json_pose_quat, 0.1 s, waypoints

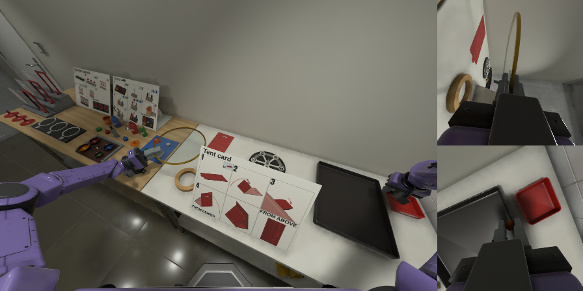R 428 -738 83, 21 -29 -93, -65 -75 9, 20. L 603 288 148, 44 -89 9, -3 8 100, 11. Base. Head 0 46. Camera 132 0 671, 70 0 -72, 0 -100 0
{"right": {"position": [0.428, -0.738, 0.083], "rotation": [0.104, 0.924, -0.337, 0.150], "gripper": 0.020}, "left": {"position": [0.603, 0.288, 0.148], "rotation": [0.719, 0.656, 0.157, 0.166], "gripper": 0.011}, "base": [0.000, 0.000, 0.000], "head": [0.001, 0.801]}

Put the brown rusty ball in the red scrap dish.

{"right": {"position": [0.386, -0.806, 0.071], "rotation": [0.120, 0.884, -0.421, 0.168], "gripper": 0.000}, "left": {"position": [0.601, 0.288, 0.152], "rotation": [0.728, 0.646, 0.156, 0.168], "gripper": 0.000}, "head": [0.000, 0.798]}
